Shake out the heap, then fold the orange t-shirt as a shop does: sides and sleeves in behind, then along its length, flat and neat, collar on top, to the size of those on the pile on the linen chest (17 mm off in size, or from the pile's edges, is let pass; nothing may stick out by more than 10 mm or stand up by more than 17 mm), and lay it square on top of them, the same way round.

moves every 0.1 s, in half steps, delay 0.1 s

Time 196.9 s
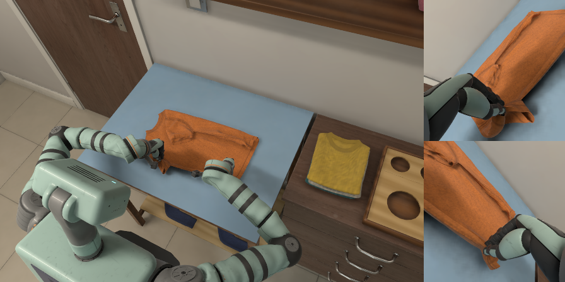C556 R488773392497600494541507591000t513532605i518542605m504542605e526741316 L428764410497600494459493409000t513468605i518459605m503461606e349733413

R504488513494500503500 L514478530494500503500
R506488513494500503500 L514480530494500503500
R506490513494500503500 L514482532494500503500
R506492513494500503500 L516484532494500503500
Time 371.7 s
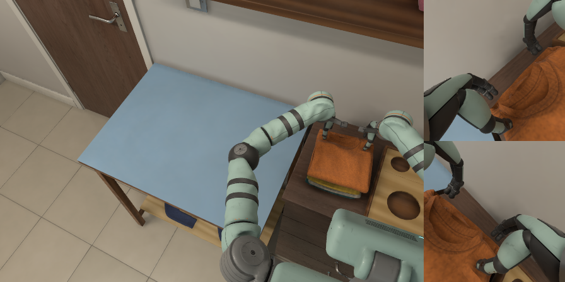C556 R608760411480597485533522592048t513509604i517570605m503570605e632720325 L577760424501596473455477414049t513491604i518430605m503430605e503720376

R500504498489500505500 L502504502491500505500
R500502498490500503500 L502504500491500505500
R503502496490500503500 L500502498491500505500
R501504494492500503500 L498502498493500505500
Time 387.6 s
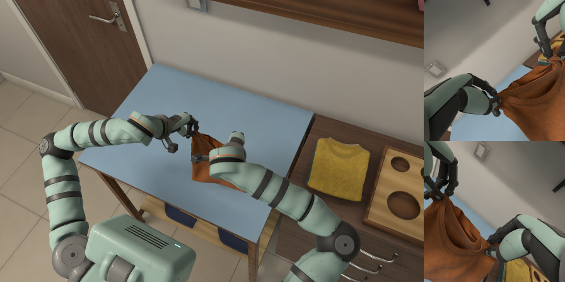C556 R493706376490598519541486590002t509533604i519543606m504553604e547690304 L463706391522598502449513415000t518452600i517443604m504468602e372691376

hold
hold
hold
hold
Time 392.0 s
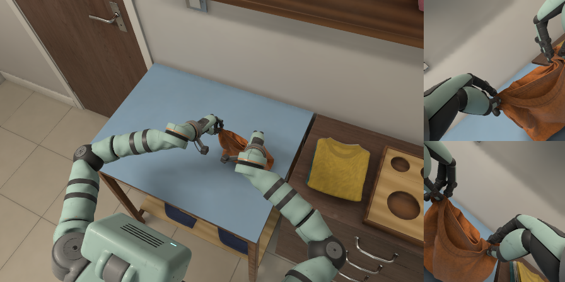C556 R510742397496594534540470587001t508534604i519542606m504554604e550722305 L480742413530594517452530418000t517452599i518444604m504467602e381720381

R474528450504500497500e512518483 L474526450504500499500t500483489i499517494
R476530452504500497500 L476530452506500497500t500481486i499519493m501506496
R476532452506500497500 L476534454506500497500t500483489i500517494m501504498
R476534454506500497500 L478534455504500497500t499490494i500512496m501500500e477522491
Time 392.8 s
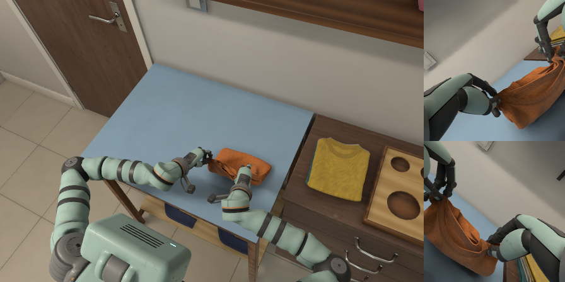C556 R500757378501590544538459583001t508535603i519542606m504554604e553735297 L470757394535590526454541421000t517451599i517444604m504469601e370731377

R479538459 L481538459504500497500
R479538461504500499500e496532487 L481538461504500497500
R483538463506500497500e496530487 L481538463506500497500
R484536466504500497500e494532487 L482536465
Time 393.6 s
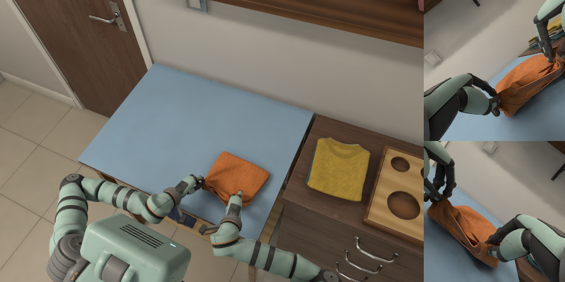C556 R493773364503587549537454580000t507535603i519542605m504554604e550749291 L463773380538587531455547424000t516452599i517444604m504468602e363745370

R492518483 L492516483
R494514487 L494512485
L497504492
R499500496i495474484 L499500496
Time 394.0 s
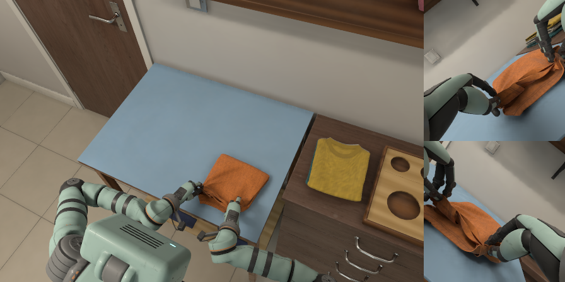C556 R491776362503587549537453580000t507536603i519541605m504554604e549752290 L461776377538587531455547424000t516451599i517444604m504468602e362748368

hold
hold
hold
Rt512532481
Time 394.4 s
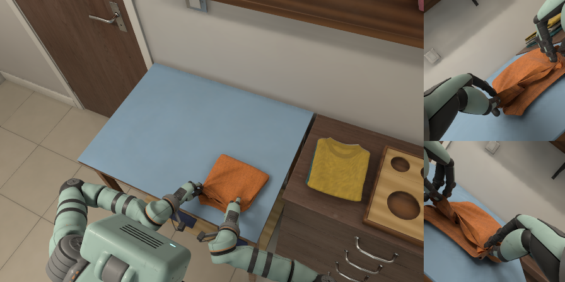C556 R491776361503587549537454581000t504539601i517535603m504555605e549752290 L461776377538587531455547424000t516451599i517444604m504468602e362748368

R500498500t513529482i496481487m500489495
Rt514528483i497485489
R500498500502500500500i498487491
Rt513526484
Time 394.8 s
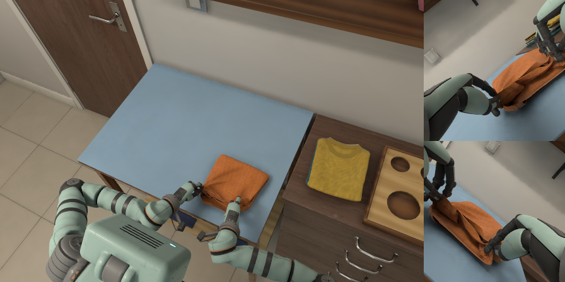C556 R491776362503587549537453580000t503542600i516530600m504557605e549752290 L461776377538587531455547424000t516451599i517444604m504468602e362748368

hold
hold
hold
hold
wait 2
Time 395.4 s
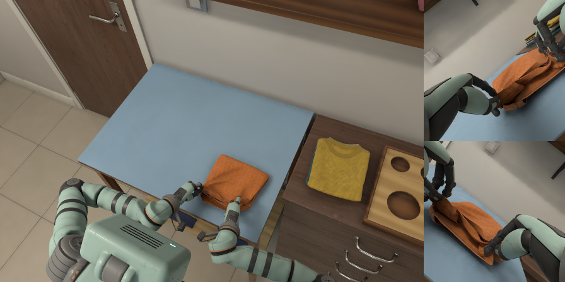C556 R491777362503587549537453580000t504545600i516525597m504559605e549752290 L461776377538587531455547424000t516451599i517444604m504468602e362748368

Rt512521486i499494495
hold
Rt511519488
Ri499495496
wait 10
R500496498 L500496498
R500486498498500500500 L502486500498500500500e503486508
R500476500496500499500 L502476502496500501500
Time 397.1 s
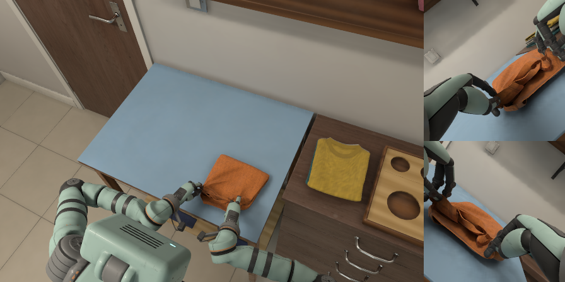C556 R492776362503587549537453580000t506548598i515523596m504560606e549752289 L461776377538587531455547424000t516451599i517444604m504468602e362748368

R504468503496500501500e505482511 L503470504
R505464505496500501500e506478513 L505466507496500501500
R505464507494500503500e504478513 L507464511494500503500
R505466509494500503500e504478513 L507466511493500505500
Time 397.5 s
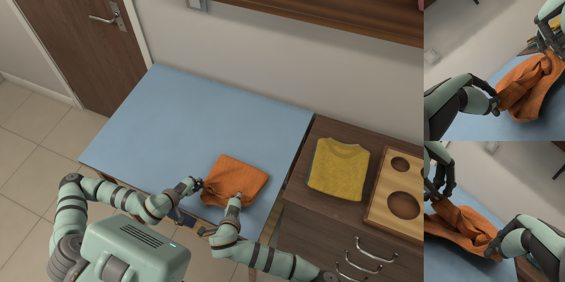C556 R492769363502589545537458582000t506548598i515523596m504560606e550748292 L463769379537589527454543422000t516451599i517444604m504468602e364742372

R507470511496500501500e505478511 L505470511496500503500
R507476509496500501500 L505474509496500501500
R503484504 L503484504498500502500
hold
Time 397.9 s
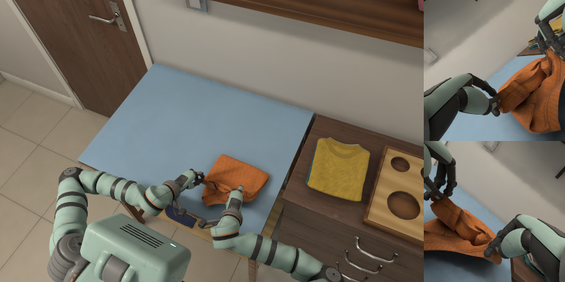C556 R494765365501591542538461584000t506549598i515523596m504560606e551745294 L463764381535591524453539421000t516451599i517444604m504468602e365738373

hold
hold
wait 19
R499504494 L499500496
R497512492502500500500 L499504494
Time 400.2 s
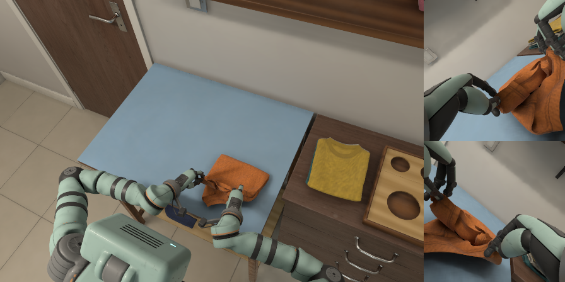C556 R494765365501591542538460584000t506549598i515523596m504560606e551745294 L463765381535591524453539421000t516451599i517444604m504468602e365738373

R496518487504500499500 L497508492502500498500
R496520485504500499500 L497510492504500499500
R494524485504500499500 L497510490504500499500
R494524487504500499500 L497510490502500498500
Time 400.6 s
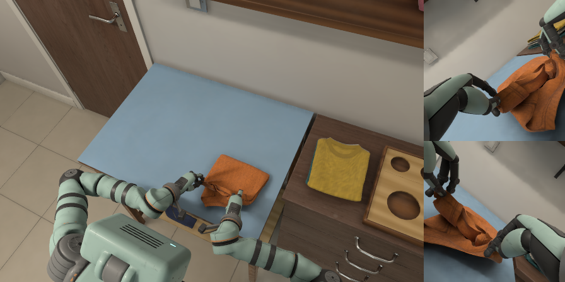C556 R493769363501589545538458583000t506549598i515523596m504560606e551748292 L463767380535590526454541421000t516451599i517444604m504468602e365740373

R494524487504500499500e499512492 L495512491502500498500
R496524487504500499500e499510494 L497510492504500499500
R496520487504500499500e499510492 L497508492
R497514490504500499500e499508494 L499506494502500498500
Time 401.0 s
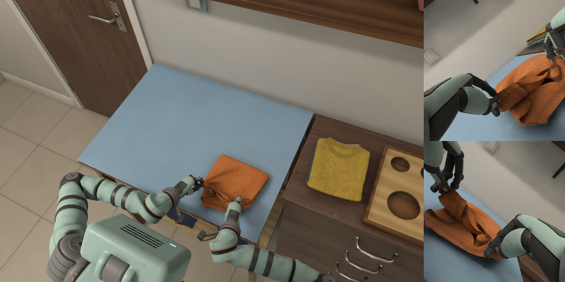C556 R492776360503588548537454581000t506549598i515523596m504560606e550752289 L462770378536589528454543422000t516451599i517444604m504468602e364743371

R497506494e499504496 L499502496
R499502496e498500500
hold
hold
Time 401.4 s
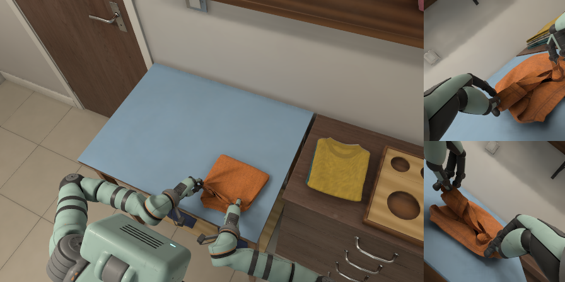C556 R491777360503587549537453580000t506549598i515523596m504560606e550753289 L462771378537588529454544423000t516451599i517444604m504468602e364744370

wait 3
Rt510513492i500499500m499485495
Rt507495501i502515507m499492497
Rt503475506i503533510m499499499
Rt503473506i503533507m500502499
Rt504468505i502532504
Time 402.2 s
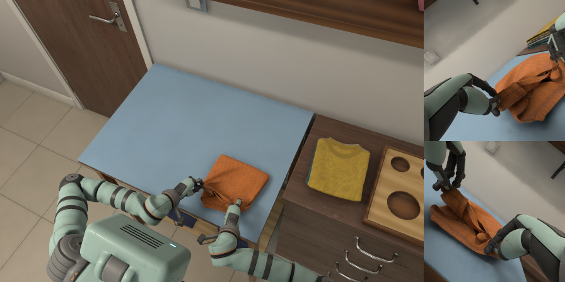C556 R491777360503587549537453580000t507544599i517533601m503559605e550753289 L462771378537588528454544423000t516451599i517444604m504468602e364744370

Rt510470503i500526500
Rt506488501i498518499
Rt502500500i498513499
Rt499505501
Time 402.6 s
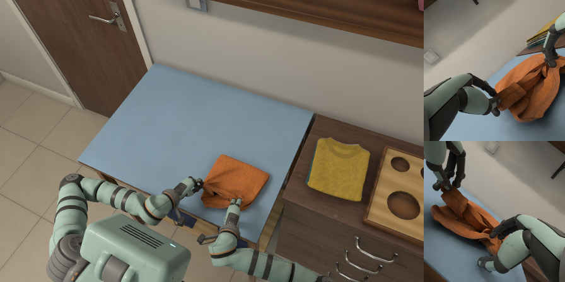C556 R491777360503587549537453580040t514512604i518565604m503564606e550753289 L462771378537588528454544423000t516451599i517444604m504468602e364744370

Ri499503500m501497499
Ri499499501m501496499
Ri500497501
Ri500496501
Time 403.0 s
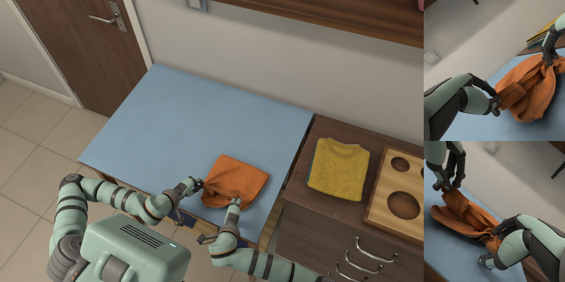C556 R491777360503587549537453580037t513516605i517570604m503563605e550753289 L462771378537588528454544423000t516451599i517444604m504468602e364744370

Ri500496501
R500496498i499495501m501498500
R500494498i499495501
R497492494t500501499i500495500
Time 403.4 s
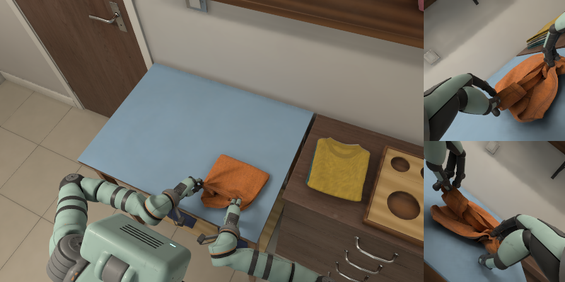C556 R491777360503587549537453580033t513517605i518565606m504560605e550753289 L462771378537588528454544423000t516451599i517444604m504468602e364744370

R494490487502502498500i500496500m500501500
R492490481i500496500
R491490475504500499500m500502501
R490492472m500502500
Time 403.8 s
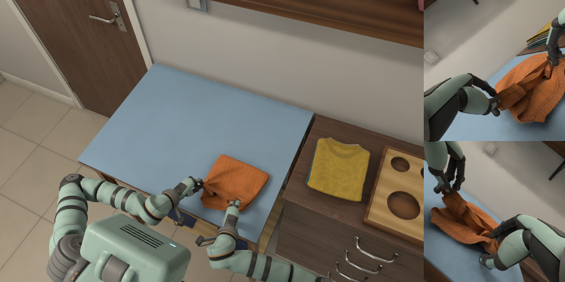C556 R490775358504587550537452580030t513518604i518562606m504559605e549754288 L462771378537588528454544423000t516451599i517444604m504468602e364744370

R492492473502500498500i499499499m500502500
R493492475m500502500e499506496
R495492479
R496494487i500501500
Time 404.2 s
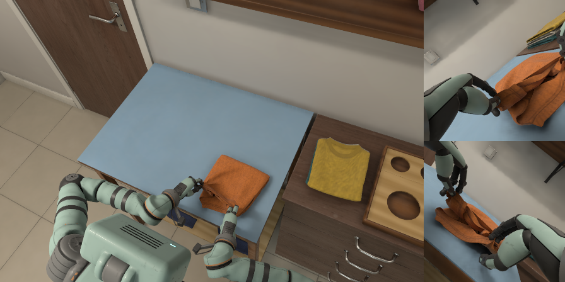C556 R489774352505586552536451579030t513518604i517559605m504562605e548757286 L462771378537588528454544423000t516451599i517444604m504468602e364744370

R497496494502500500500
Ri501502500m500499500
hold
hold
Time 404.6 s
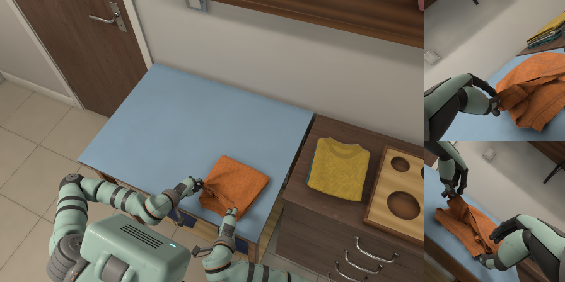C556 R488774351505585552536450579031t513518604i518561605m504562605e548758285 L462771378537588528454544423000t516451599i517444604m504468602e364744370

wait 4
R500498500
R501498510496500501500
R501498520494500501500
R503498525492500503500
R503498523491500505500
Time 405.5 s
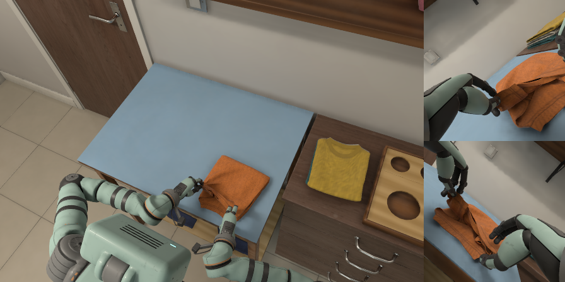C556 R488774353504587550537452580031t513518604i518562605m504562605e547757287 L462771378537588528454544423000t516451599i517444604m504468602e364744370

R502502514489500505500
R503504510489500505500e505484511
R501504506489500505500
R502504502491500505500
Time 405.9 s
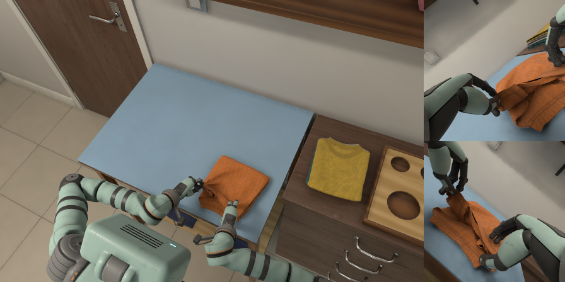C556 R489775357501590543538460583031t513518604i518562605m504562605e547755289 L462771378537588528454544423000t516451599i517444604m504468602e364744370

R500502500
hold
hold
hold
R502498500t500504500i500496500m500495500
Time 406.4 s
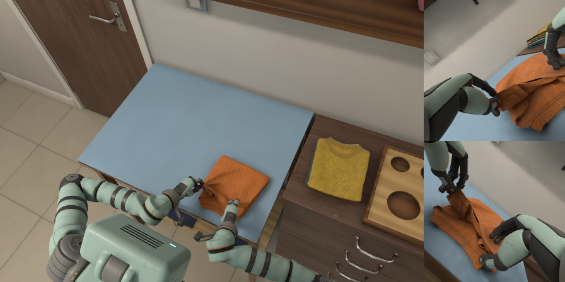C556 R489776358499592539539464585031t513518604i518562605m504562605e548754290 L462771378537588528454544423000t516451599i517444604m504468602e364744370

R502498502502498500500
R502498502502498498500i500496500m500495500
R504498503502500498500t500503500i500496500m500495500
R503500504504500499500t499503500i500496500m500495500
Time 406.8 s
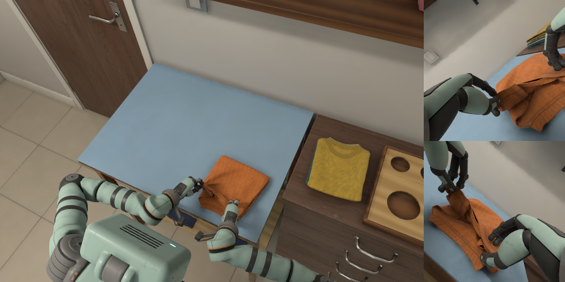C556 R490777359499592540538463585022t513522604i518557605m504556605e548754290 L462771378537588528454544423000t516451599i517444604m504468602e364744370

R501500504504500499500i500496500m500495500
R502498502506500497500t500503500i500496500m500495500
R502498502506500497500t500503500i500496500m500495500
R502500502508500497500t500504500i500496500m500495500
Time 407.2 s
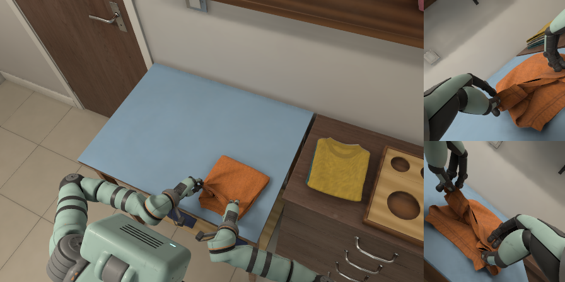C556 R490777360501590544538459583013t513525604i518552605m504550605e548754289 L462771378537588528454544423000t516451599i517444604m504468602e364744370

R502500502511500495500t500504500i500496500m500495500
R502500500511500495500t500504500i500496500m500494500
R500498500511500495500t500504500i500495500m500494499
Rt500504500i500495500m500494499
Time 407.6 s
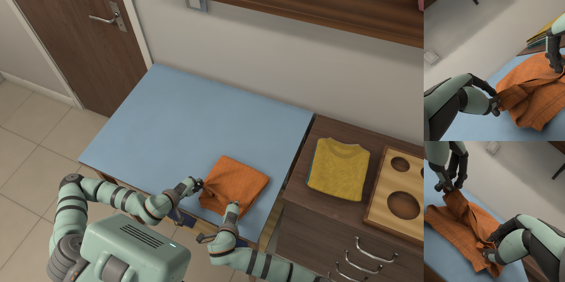C556 R491777361504586550536452580005t513528604i518548605m504544606e548754289 L462771378537588528454544423000t516451599i517444604m504468602e364744370

Rt500505500i500495500m500494499
Rt500505500i500495500
Rt500506500i500494499
Rt500505499i500497499m500497499
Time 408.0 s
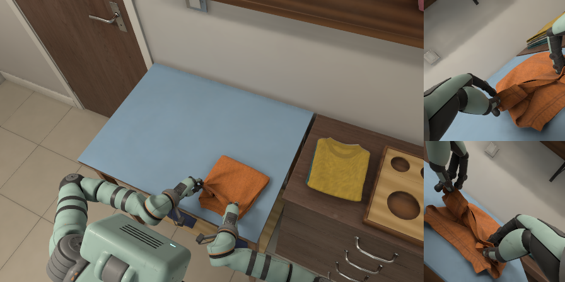C556 R490777361504586551536451579001t513529605i518544606m503542607e548755289 L462771378537588528454544423000t516451599i517444604m504468602e364744370

Rt501519494i498489496m501491496
Rt503532485i497481491m501487493
Rt505539477i497475485m501483490
Rt505540476
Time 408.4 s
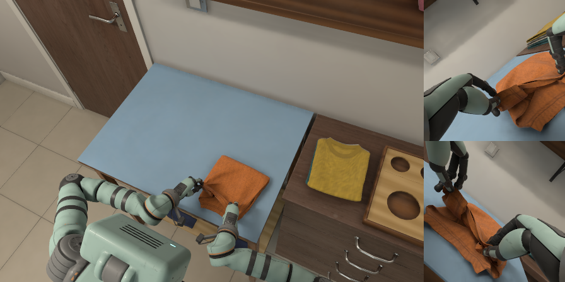C556 R490777361504586551536451579000t513531605i517540605m504541607e548755289 L462771378537588528454544423000t516451599i517444604m504468602e364744370

hold
Rt506538477
hold
R502492498 L500494498
R504484501498500502500i497476486e507486507 L502490498498500502500
R505478505496500501500e507480511 L504486501
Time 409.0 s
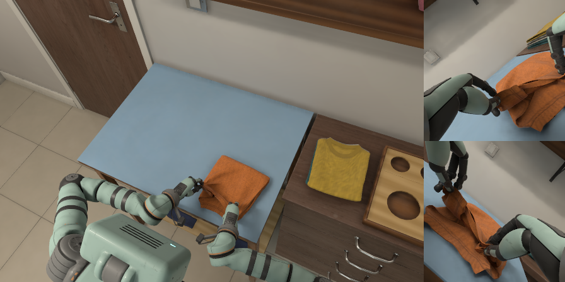C556 R491777361504586551536451579000t512532605i518540605m503541607e548755288 L462771378537588528454544423000t516451599i517444604m504468602e364744370

R507472505494500503500 L504484501498500502500
R507468505494500503500 L504482501
R505468505494500503500 L504482499498500502500
R505470505494500503500 L504482499
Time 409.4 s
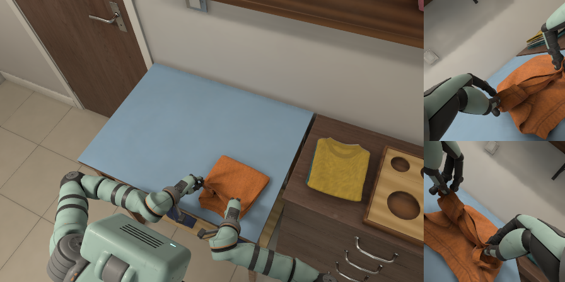C556 R492772362502588548537455581000t512532605i518540605m503541607e550751290 L463768379536589527454542422000t516451599i517444604m504468602e365742372

R506476503 L504484501498500502500
R504482501498500502500 L502490500
L500494498
hold
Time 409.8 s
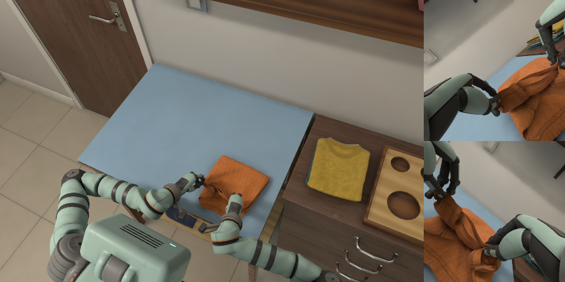C556 R493767363501590544537459583000t512532605i518540605m503541607e550748291 L464765379535590525453540421000t516451599i517444604m504468602e366740373

hold
hold
hold
R502482500498502502500e503486508 L504484503498500502500e505484509
R504466503494502501500 L507470507496500501500e510472513
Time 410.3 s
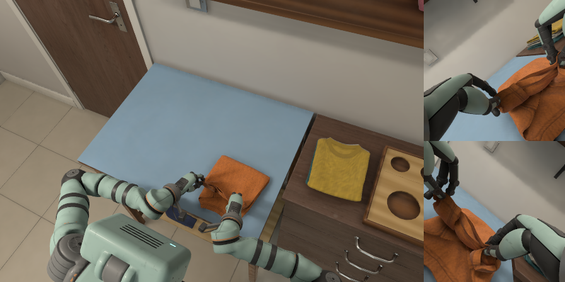C556 R493766364500590544538460583000t512532605i518540605m503541607e551747292 L464764379535591525453539421000t516451599i517444604m504468602e367739374

R507452507492500503500 L513458512494500503500
R512444514489500505500 L516450518491500505500
R515444520487500504500 L517446524491500507500
R517448526489500505500 L518448529489500507500
